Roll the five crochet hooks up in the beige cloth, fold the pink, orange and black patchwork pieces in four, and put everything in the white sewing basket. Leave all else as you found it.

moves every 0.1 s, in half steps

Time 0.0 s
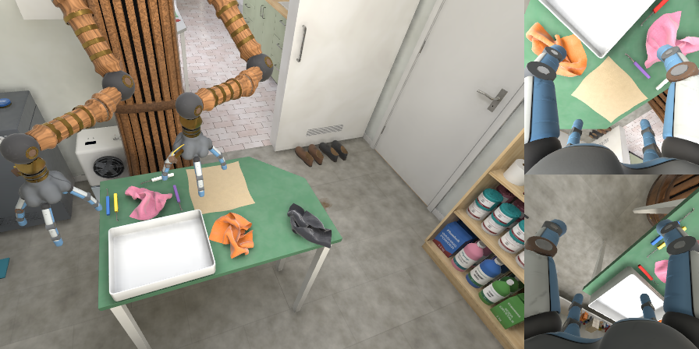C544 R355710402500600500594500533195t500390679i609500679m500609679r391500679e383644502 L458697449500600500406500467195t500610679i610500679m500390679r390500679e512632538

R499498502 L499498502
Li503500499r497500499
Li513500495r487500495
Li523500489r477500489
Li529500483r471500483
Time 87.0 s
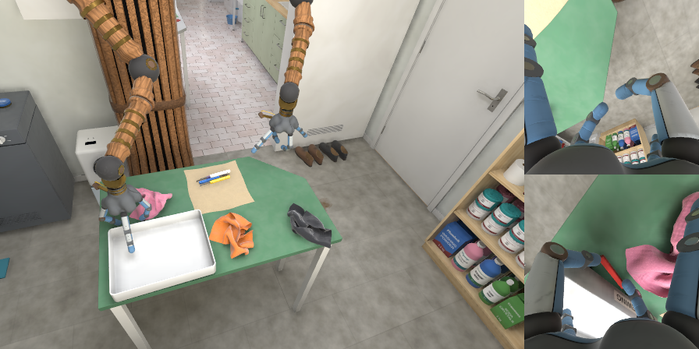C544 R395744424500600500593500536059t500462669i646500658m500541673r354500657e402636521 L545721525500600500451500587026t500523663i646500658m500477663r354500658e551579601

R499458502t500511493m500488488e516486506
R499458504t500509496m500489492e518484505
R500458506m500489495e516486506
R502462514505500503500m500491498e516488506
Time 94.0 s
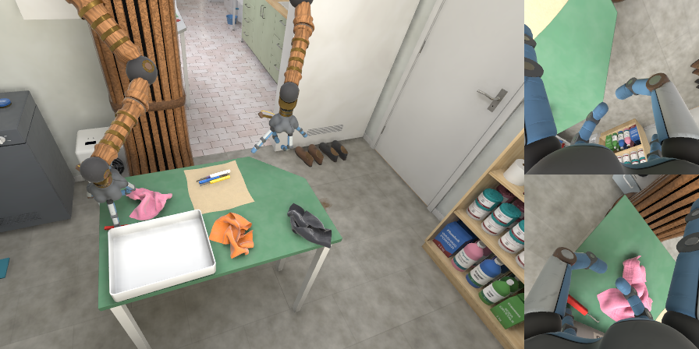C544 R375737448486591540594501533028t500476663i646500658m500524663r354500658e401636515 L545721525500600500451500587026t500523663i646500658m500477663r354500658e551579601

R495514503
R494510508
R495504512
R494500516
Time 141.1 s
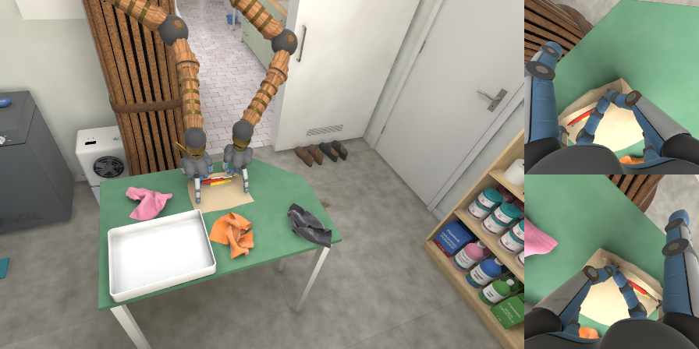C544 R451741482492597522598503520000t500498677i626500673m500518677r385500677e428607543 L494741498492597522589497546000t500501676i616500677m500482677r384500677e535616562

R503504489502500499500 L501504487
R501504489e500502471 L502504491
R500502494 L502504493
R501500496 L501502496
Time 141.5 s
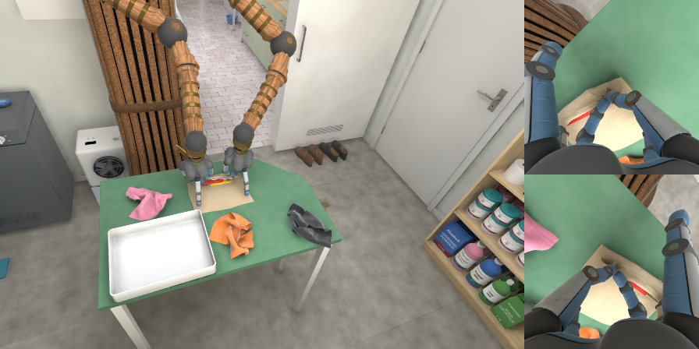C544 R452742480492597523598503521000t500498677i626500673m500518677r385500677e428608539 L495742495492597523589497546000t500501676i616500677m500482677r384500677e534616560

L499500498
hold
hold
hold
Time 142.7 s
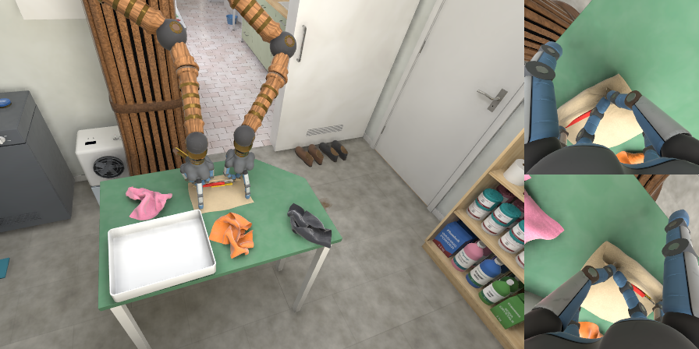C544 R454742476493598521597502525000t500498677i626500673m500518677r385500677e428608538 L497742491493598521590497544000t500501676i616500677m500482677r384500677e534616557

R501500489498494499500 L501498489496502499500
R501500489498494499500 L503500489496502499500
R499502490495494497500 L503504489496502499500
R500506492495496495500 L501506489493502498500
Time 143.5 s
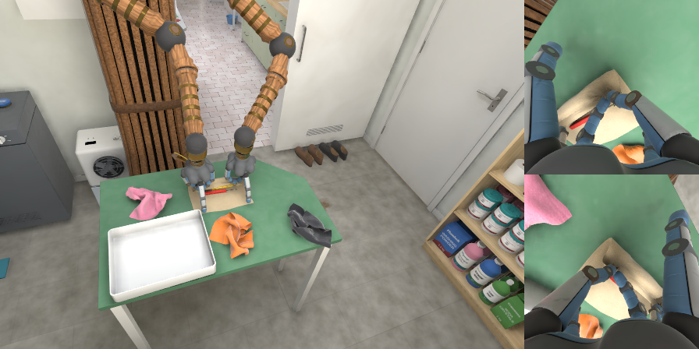C544 R455744471495599514595500532000t500498677i626500673m500518677r385500677e426611539 L499744486495599514591498541000t500501676i616500677m500482677r384500677e534617558

R499510496493498498500e496504501 L499510496491500496500
R497510497493500498500e498504501 L498510501491500498500
R498508499493500498500 L498508501493500498500
R496504501495500497500 L498504501
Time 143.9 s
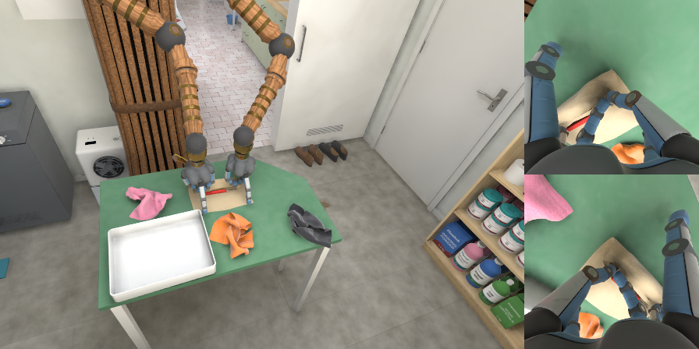C544 R456747470497600508594500533000t500498677i626500673m500518677r385500677e426612540 L499747485497600508591499541000t500501676i616500677m500482677r384500677e533618560

L498500501498500499500
hold
R498500501 L496500501
hold
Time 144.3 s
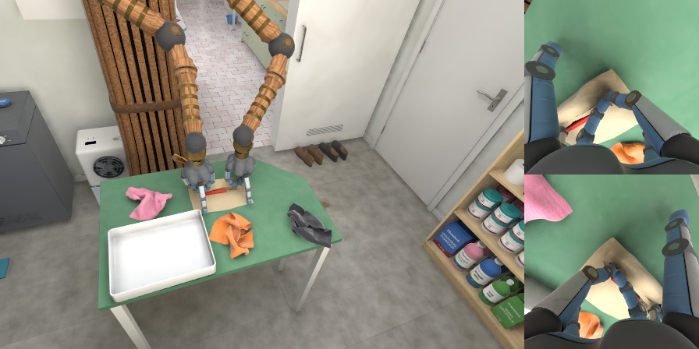C544 R456747470498600507594499533000t500498677i626500673m500518677r385500677e425612541 L499747485498600506591499541000t500501676i616500677m500482677r384500677e533619561

hold
Rt500512492i504500497r499500500 Lt500489493
Rt500504495i505500496m500486492r492500497 Lt500497496i508500496m500512493r492500497
Rt500489500i514500490m500498498r480500490 Lt500512501i520500489m500501499r480500489
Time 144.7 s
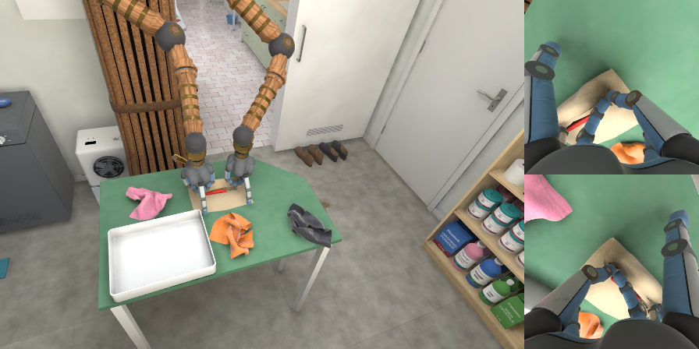C544 R456747470498600507594499533000t500497677i626500673m500517677r380500675e425612541 L499747485498600506591500541000t500502676i619500675m500483676r380500675e533619561

Rt500480501m500506501r477500486 Lt500520502i522500487m500494502r477500486
Rt500478502i520500484m500510503r481500488 Lt500523503i521500486m500491504r481500487
Ri511500490r488500490 L498498501t500515502i514500489r486500489
Rt500494501i505500496r491500493 Lt500506501i509500493
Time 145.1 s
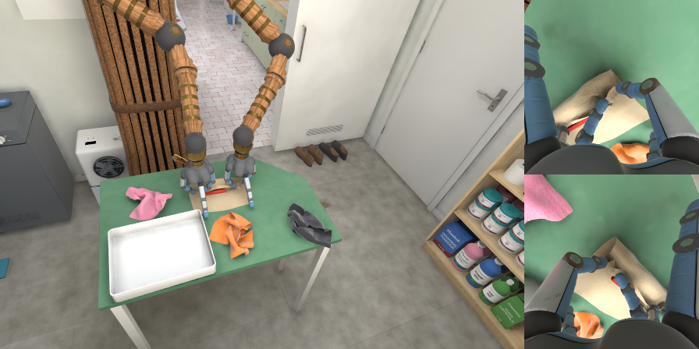C544 R455747470498600507594500533029t500475679i642500661m500523678r358500661e425612541 L499747485498600506591499541028t500525679i643500660m500477678r357500660e533619561

Ri505500496 Lm500496501r495500496
Rt500501500i503500497m500503501
R496498501i504500497 L499496502
R496496501
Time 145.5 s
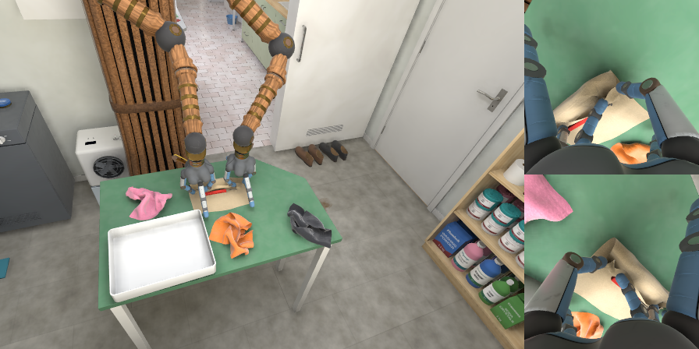C544 R455747470498600507594500533031t500475679i646500658m500525679r354500657e425612541 L499747485498600506591499541030t500525679i646500657m500475679r354500657e533619561

R496496501m500502501 L499496502
R496496501m500501501 L499496502
R496496499m500499500 Lm501500500
L498496501m500501500
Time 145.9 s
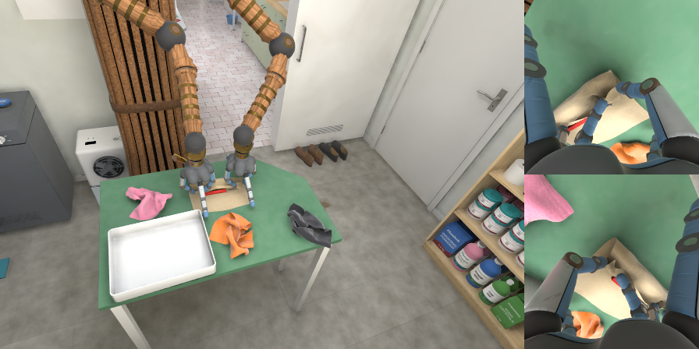C544 R455746470498600507594500533031t500475679i645500658m500526679r354500657e426612542 L499746485498600506591499541031t500525679i646500658m500474679r354500657e533618561

hold
hold
hold
R497494503498500501500 L499496502
R497492503 L499492502
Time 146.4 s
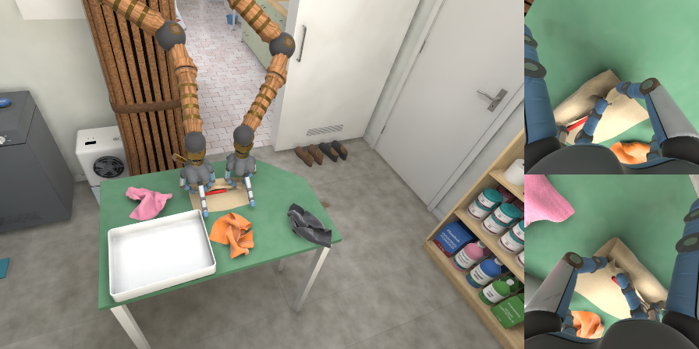C544 R455746470498600507594500533030t500475679i645500658m500525679r354500657e426612542 L499746485498600506591499541030t500525679i646500658m500475679r354500657e534618561

R496486501498500499500 L499486502498500499500
R494482502495500497500 L499482504495500497500
R495480503 L501480504495500497500
R495478503496500499500 L501478504496500499500
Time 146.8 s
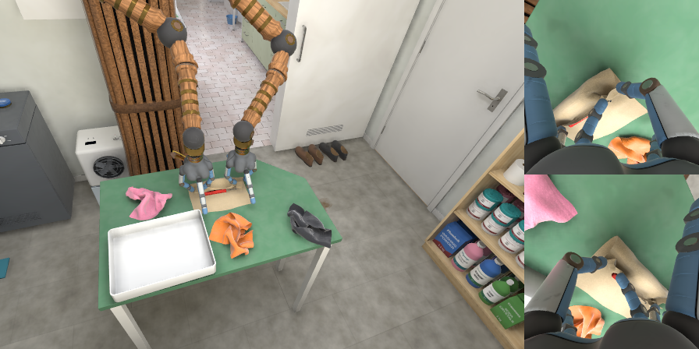C544 R454742470499600504594500533030t500475679i645500658m500525679r354500657e426610546 L500742485499600503591499541030t500525679i646500658m500475679r354500657e535617564

R494478502496500499500 L501478504496500499500
R494476502496500499500 L501476504495502497500
R491474498496500499500e507484511 L503472503
R490468494 L507468502498502501500
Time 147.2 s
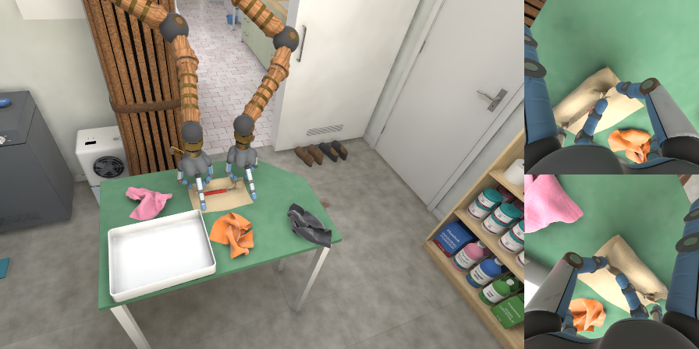C544 R453737469500600500594500533030t500475679i645500658m500525679r354500657e427607551 L501737486500600500591500541030t500525679i646500658m500475679r354500657e537614567

R490464492 L508464500498504501500
R487462491 L508462500500504500500
R487464491 L508462500500504500500
R490466492 L510466499500504500500
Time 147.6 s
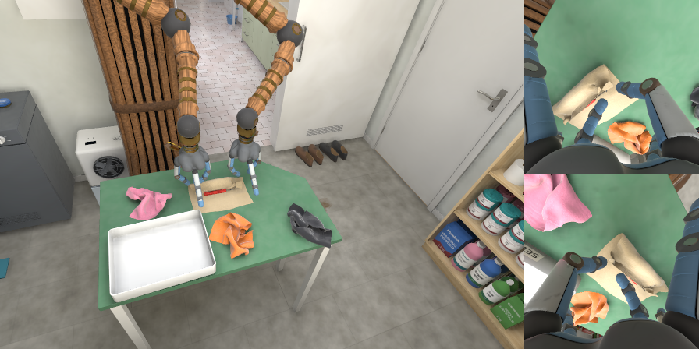C544 R452730468500600500594500534030t500475679i645500658m500525679r354500657e429603553 L503730486500600500592500538030t500525679i646500658m500475679r354500657e541609568

R493474496 L506474498
R493484498 L504482499500502500500
R496492499e505492495
hold
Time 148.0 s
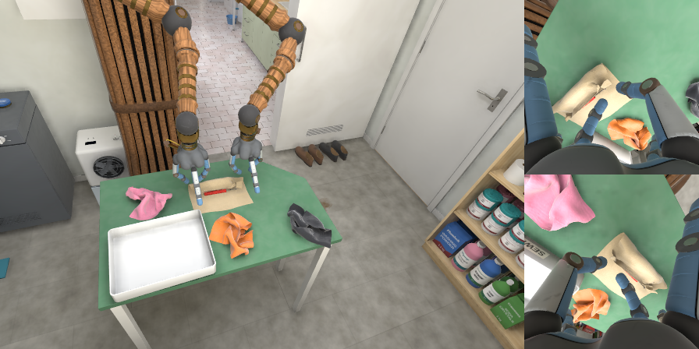C544 R451726467500600500594500534030t500475679i645500658m500525679r354500657e430601553 L505726485500600500593500536030t500525679i646500658m500475679r354500657e542606569

hold
hold
R503500505498500499500t500495500m500505500 L504498501500496500500
R511502510t500489500m500511500 L512498499500490500500
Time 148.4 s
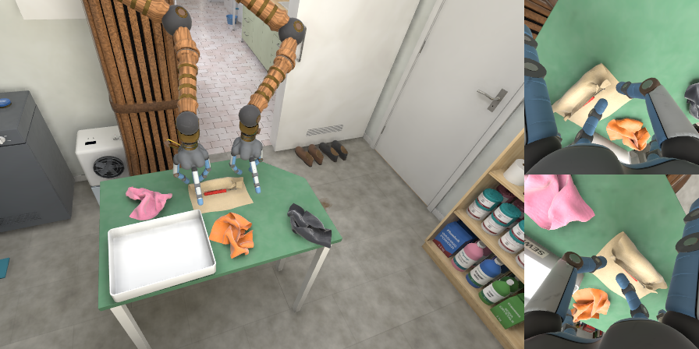C544 R452727467500600500594500533034t500473679i645500658m500527679r354500657e430601554 L506726485500600500592500539030t500525679i646500658m500475679r354500657e542606569

R523506517496500499500t500484500m500516500 L526498497500482500500e501500502
R535510522493500498500t500485500m500516500 L538498496500476500500
R540512524493500496500 L546498494500470500500
R540512526493500496500e495504514 L545498492499468498500
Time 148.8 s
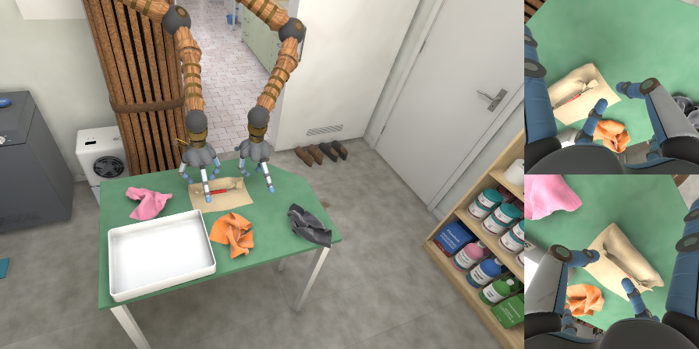C544 R459729471501600496594500533066t500457679i645500658m500543679r354500657e429602557 L513726484499600500585500553030t500525679i646500658m500475679r354500657e542607571

R543512528493500496500e495504512 L547498491499470498500
R542512526493500498500e494506510 L547496491500470500500
R537514523493500498500e493510506 L544498492500468500500
R532516520493500498500 L537498492499468498500
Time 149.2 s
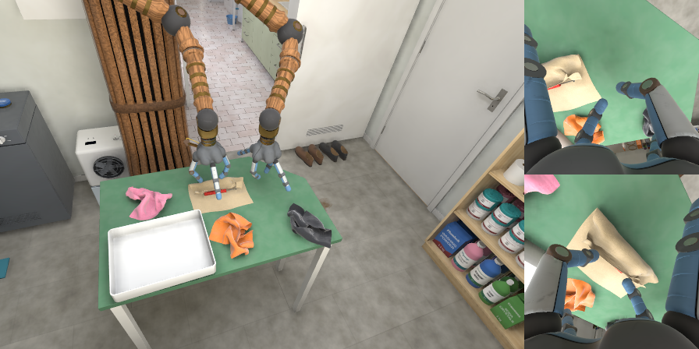C544 R469732476503599490594500533069t500456679i645500658m500545679r354500657e427603560 L525726482500600500567500574030t500525679i646500658m500475679r354500657e541608573

R523520515 L525500491499468498500
R513522509 L514500490499468498500
R505524505499500498500 L508502492500468500500
R503526503 L506502492500470500500
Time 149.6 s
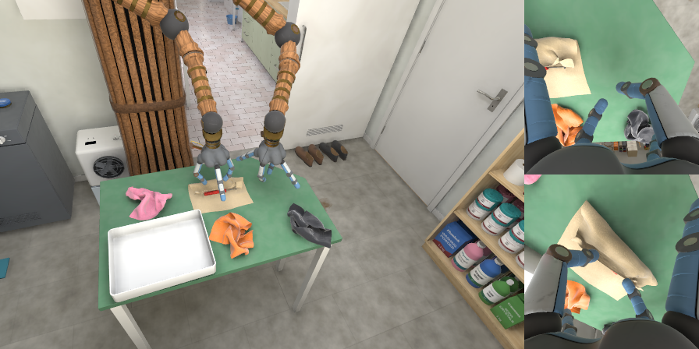C544 R472738478503599489594501533069t500456679i645500658m500545679r354500657e426607559 L529727479499600500547500588030t500525679i646500658m500475679r354500657e539612573

R501524504 L502502493499474498500
R501520504 L503500495499480498500
R499518502 L499500498500488500500
R498514501 L498498501
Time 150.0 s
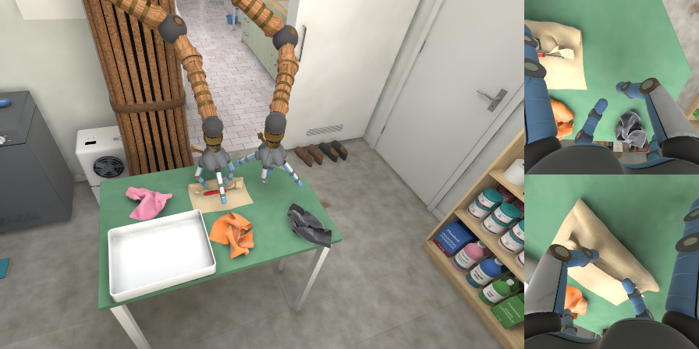C544 R473743478504599489594500533069t500456679i645500658m500545679r354500657e424610557 L530728478500600500535500594030t500525679i646500658m500475679r354500657e537615573

R498512501e500504484
R498512501 L498496501499500498500
R496508501 L498498501
R497504503
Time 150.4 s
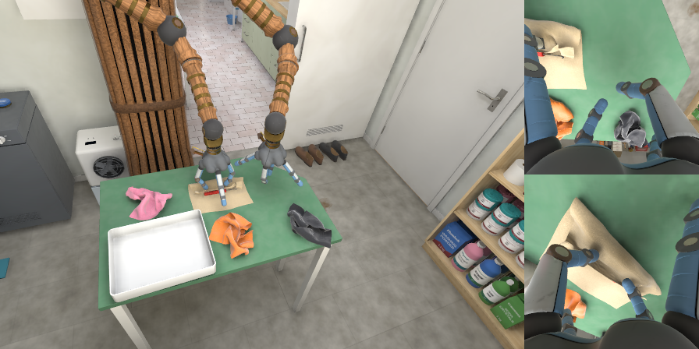C544 R473745478504599489594500533069t500456679i645500658m500545679r354500657e424611555 L530727478500600500535500594030t500525679i646500658m500475679r354500657e537615573

hold
hold
hold
R498498499
R499498496
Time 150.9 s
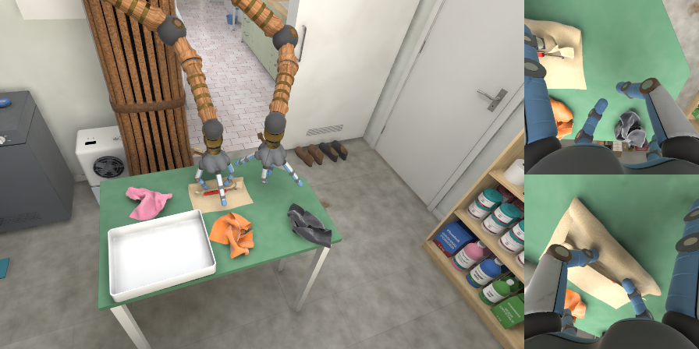C544 R473745478504599489594500533069t500456679i645500658m500545679r354500657e424611555 L530727478500600500535500594030t500525679i646500658m500475679r354500657e537615573

R500498492
R501498487
R503498487
R503498487
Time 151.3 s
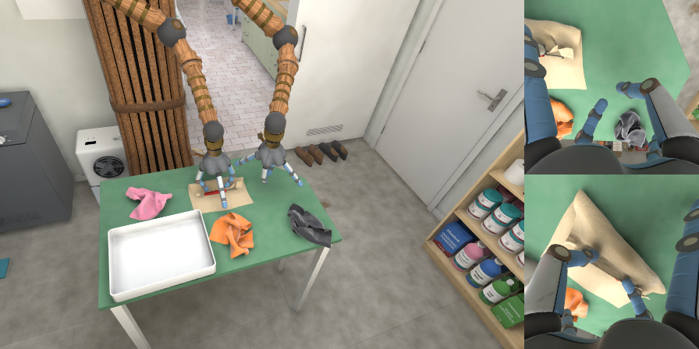C544 R474745475504599489594500533069t500456679i645500658m500545679r354500657e424612552 L530727478500600500535500594030t500525679i646500658m500475679r354500657e537615573

R503498487
R502498485
R503498487
R503498487
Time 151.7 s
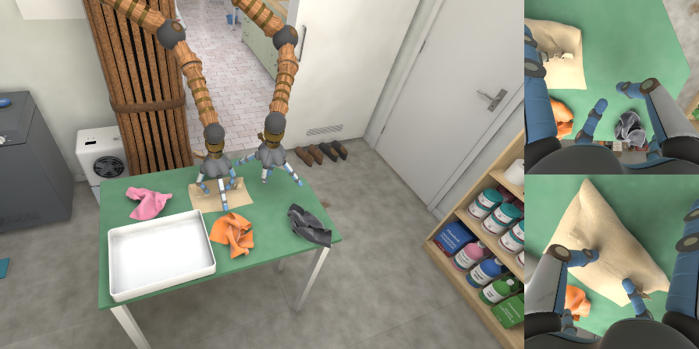C544 R475746472504599489594500533069t500456679i645500658m500545679r354500657e424612549 L530727478500600500535500594030t500525679i646500658m500475679r354500657e537615573

R503498487
R502498485
R501500487
R501502489
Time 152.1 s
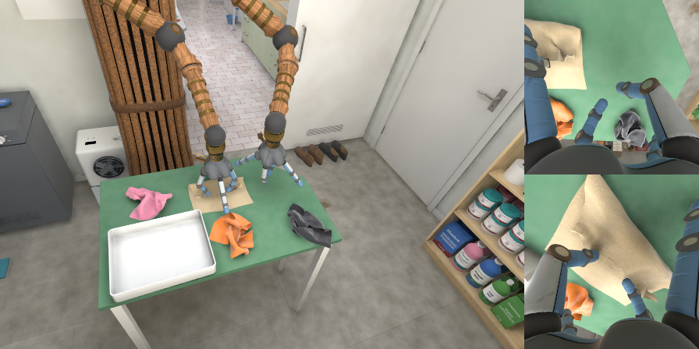C544 R476746469504599489594500533069t500456679i645500658m500545679r354500657e424613545 L530727478500600500535500594030t500525679i646500658m500475679r354500657e537615573

R500504494
R499504496
R498506499
R498506499
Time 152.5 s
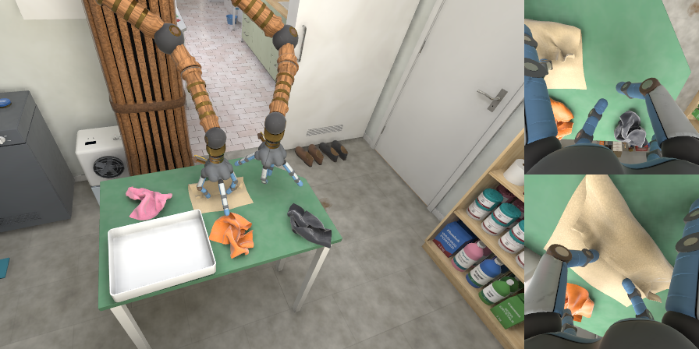C544 R477747468504599489594500533069t500456679i645500658m500545679r354500657e424614542 L530727478500600500535500594030t500525679i646500658m500475679r354500657e537615573

R498504499
Re503498487
R498500501
hold
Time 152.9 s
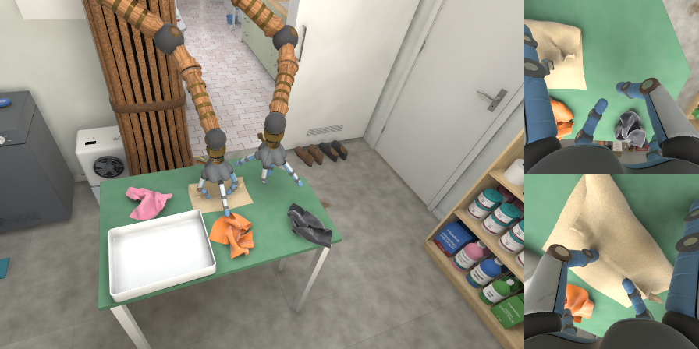C544 R477748468504599489594500533069t500456679i645500658m500545679r354500657e424614541 L530727478500600500535500594030t500525679i646500658m500475679r354500657e537615573

R496498501
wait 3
R497498503
R495498505
R494498508
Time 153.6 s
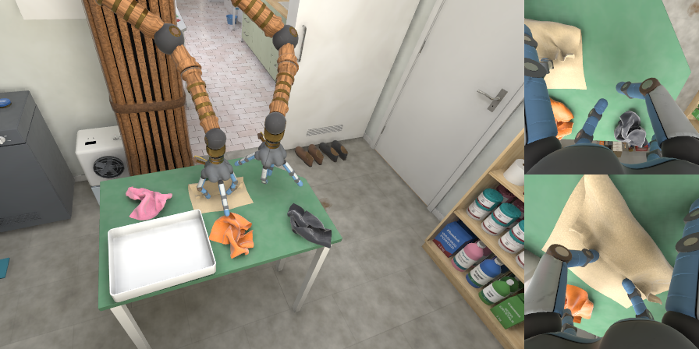C544 R477748468504599489594500533069t500456679i645500658m500545679r354500657e424614542 L530727478500600500535500594030t500525679i646500658m500475679r354500657e537615573

R494498510
R495498512
R495498512
R494498510
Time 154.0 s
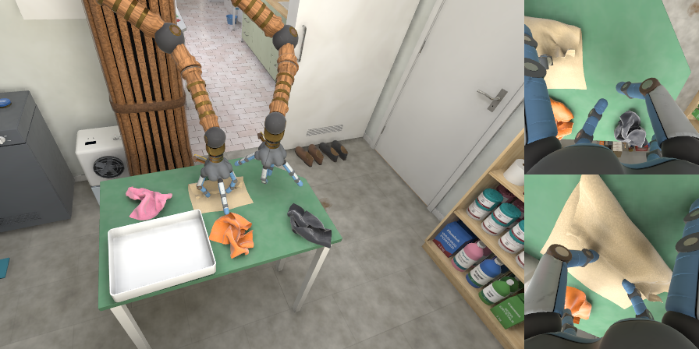C544 R476748470504599489594500533069t500456679i645500658m500545679r354500657e424614544 L530727478500600500535500594030t500525679i646500658m500475679r354500657e537615573

R494498510
R494498508
R494498508
hold
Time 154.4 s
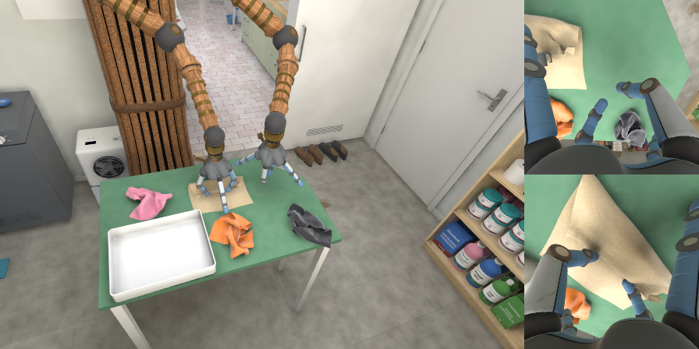C544 R476748472504599489594500533069t500456679i645500658m500545679r354500657e423614546 L530727478500600500535500594030t500525679i646500658m500475679r354500657e537615573

hold
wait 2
R497498503
R495498505
R496498507
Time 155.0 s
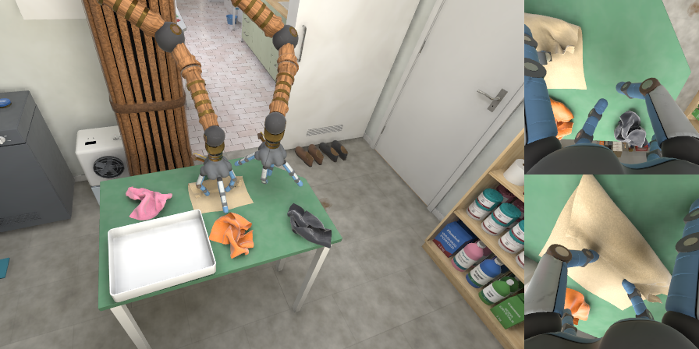C544 R475748472504599489594500533069t500456679i645500658m500545679r354500657e423614547 L530728478500600500535500594030t500525679i646500658m500475679r354500657e537615573

R494496510
R494496510
R495498512
R495498512
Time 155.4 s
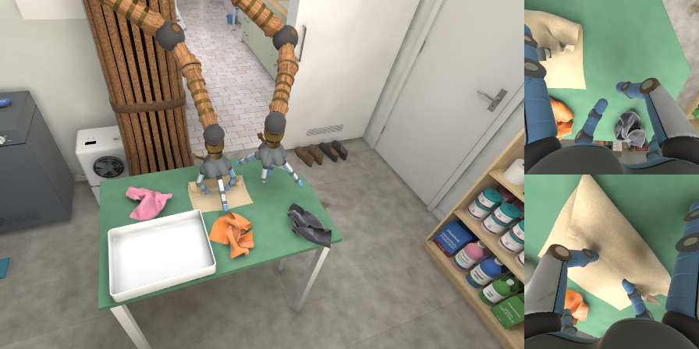C544 R475748474504599489594500533069t500456679i645500658m500545679r354500657e423614549 L530727478500600500535500594030t500525679i646500658m500475679r354500657e537615573

R493498512
R493498512
R495498512
R494498510e504494499
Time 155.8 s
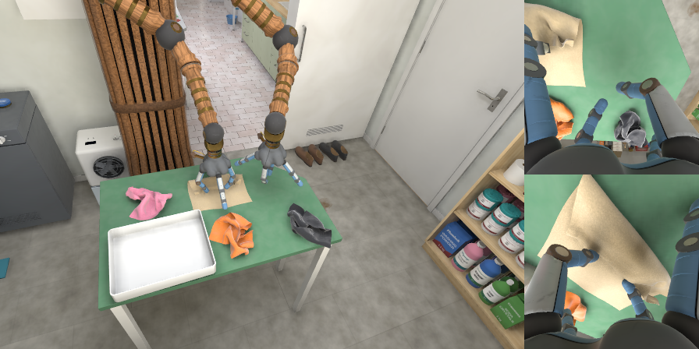C544 R474748476504599489594500533069t500456679i645500658m500545679r354500657e423614551 L530727478500600500535500594030t500525679i646500658m500475679r354500657e537615573

R494498510e504494499
R496496507
R498496507
hold
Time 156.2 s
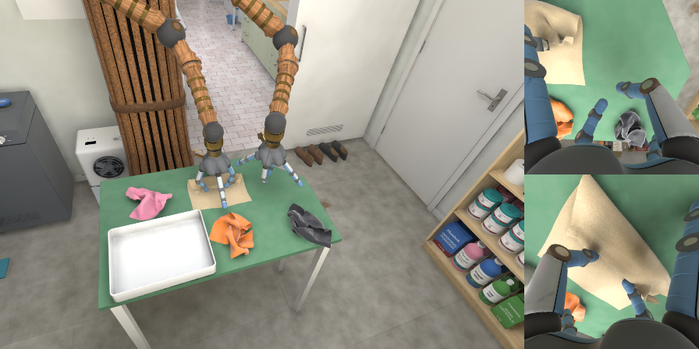C544 R474748478504599489594500533069t500456679i645500658m500545679r354500657e423613552 L530727478500600500535500594030t500525679i646500658m500475679r354500657e537615573

hold
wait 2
R496494501t500494500m500505500 L502498501500498500500
R498490499502500499500m500506500 L506498500500494500500
R499484498504500501500 L514496498500490500500
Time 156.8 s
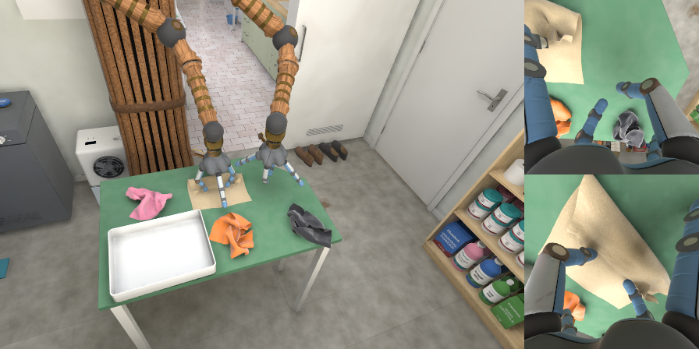C544 R474747478504599490594500533078t500451679i645500658m500549679r354500657e424612553 L531727478500600500533500595030t500525679i646500658m500475679r354500657e537615573

R499478496504500501500t500498500 L522496498500486500500
R497474497507500502500 L526498497500484500500e502498493
R498472499507500502500 L527498499500484500500
R499472498507504502500 L526496497499484498500
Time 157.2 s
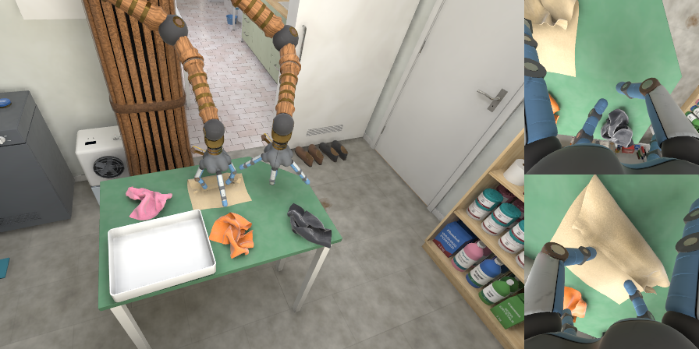C544 R474741477502600494594500533081t500449679i645500658m500550679r354500657e426609552 L537727477500600501521500598030t500525679i646500658m500475679r354500657e537615573

R498476499505508503500 L524498498499486498500
R496482501504514501500 L516498500500488500500
R497488505502522499500 L509498502500490500500
R496492509502528499500e506488492 L504496501498492499500
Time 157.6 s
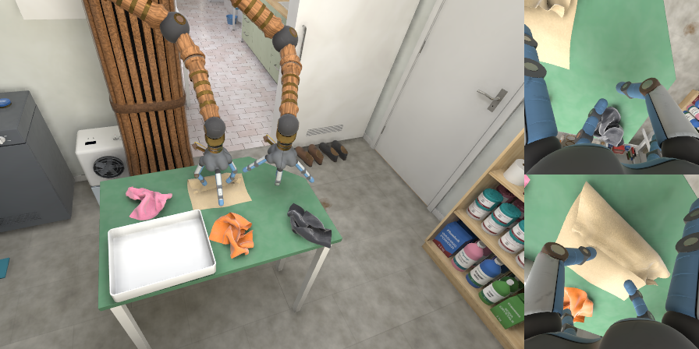C544 R474738477501600497598499520081t500449679i645500658m500550679r354500657e428606551 L541728477500600500512500599030t500525679i646500658m500475679r354500657e537615572

R495494512502532499500e507488494 L502496499498492499500
R496494509500534500500e505492497 L500498500500492500500
R494496510500532500500 L499500502500492500500
R497494511502532499500 L501498502500492500500
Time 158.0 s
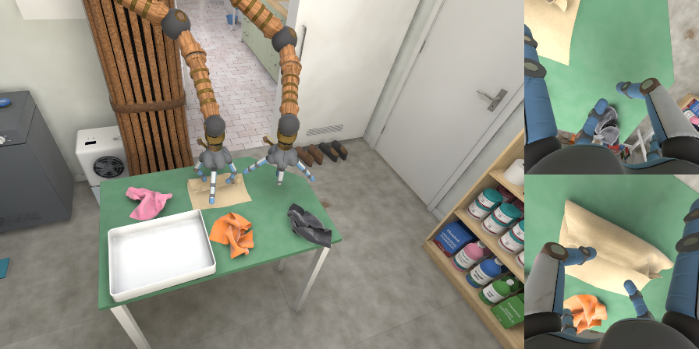C544 R474738479501600497600499498081t500449679i645500658m500550679r354500657e429604552 L542727477500600500507500600030t500525679i646500658m500475679r354500657e536616573

R497494511502534499500 L501498502500492500500
R496494509500534500500 L501498502500492500500
R496496509500532500500 L501498502500494500500
R495496512502532499500 L502496501499494498500
